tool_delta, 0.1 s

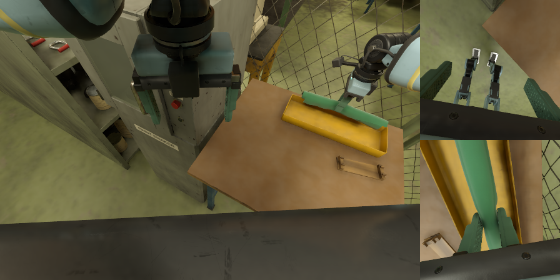R 459 466 461, -1 100 -1, 50 1 86, 23. L -30 229 207, 0 100 0, 100 0 5, 110. Base. Camera 555, 0 83 56, 100 0 0

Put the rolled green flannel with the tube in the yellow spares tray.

R493506517500499501492 L500500500
